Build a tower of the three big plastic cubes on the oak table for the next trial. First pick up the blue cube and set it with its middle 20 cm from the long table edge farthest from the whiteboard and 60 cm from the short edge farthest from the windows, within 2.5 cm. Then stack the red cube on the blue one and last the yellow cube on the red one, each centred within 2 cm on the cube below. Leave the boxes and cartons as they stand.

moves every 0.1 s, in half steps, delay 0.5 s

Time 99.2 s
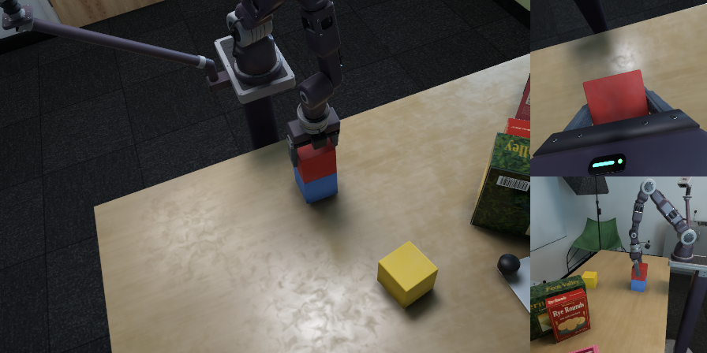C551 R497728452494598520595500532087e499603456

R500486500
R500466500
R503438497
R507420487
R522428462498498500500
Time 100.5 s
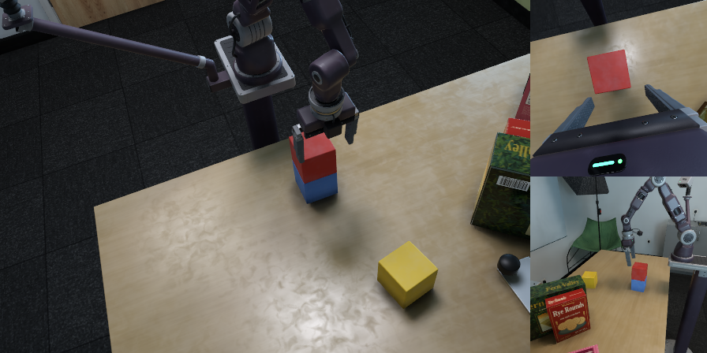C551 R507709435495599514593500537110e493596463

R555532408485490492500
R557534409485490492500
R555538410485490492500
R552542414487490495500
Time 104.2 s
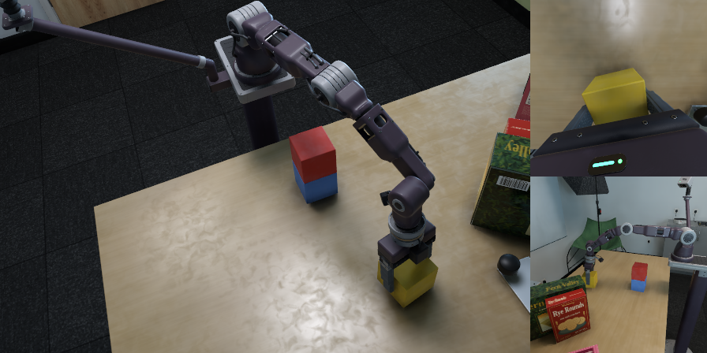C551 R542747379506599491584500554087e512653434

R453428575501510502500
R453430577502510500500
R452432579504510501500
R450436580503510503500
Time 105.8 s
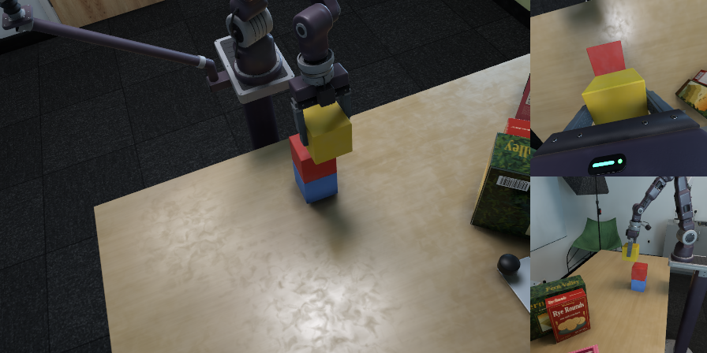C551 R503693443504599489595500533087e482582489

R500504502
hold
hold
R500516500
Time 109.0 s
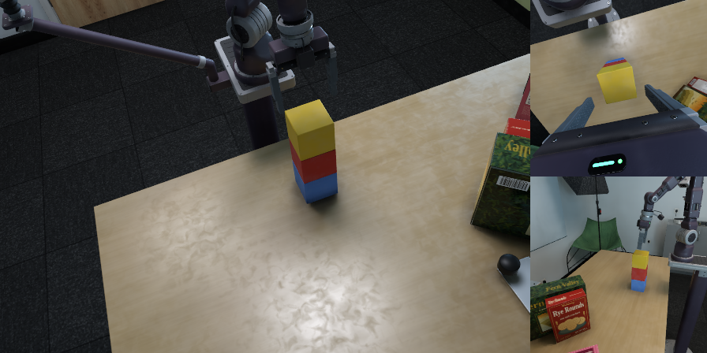C551 R497678451504599489595500532110e465579504

hold
hold
hold
hold
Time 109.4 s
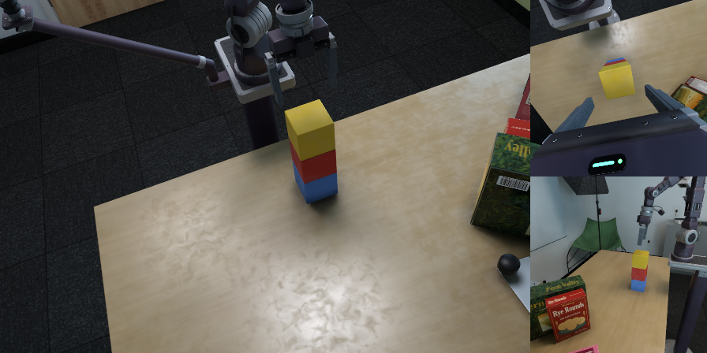C551 R497675452503599490595500532110e465579504

hold
hold
hold
hold
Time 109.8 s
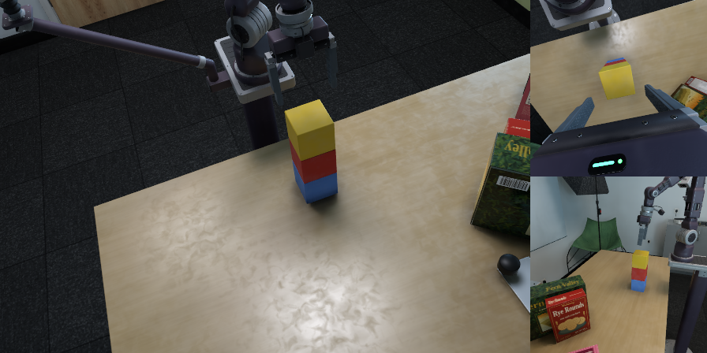C551 R497675452503599490595500532110e465579504

hold
hold
hold
hold
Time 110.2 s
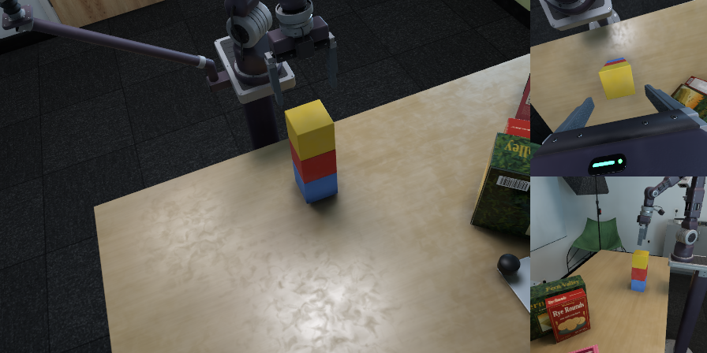C551 R497675452503599490595500532110e465579504

done
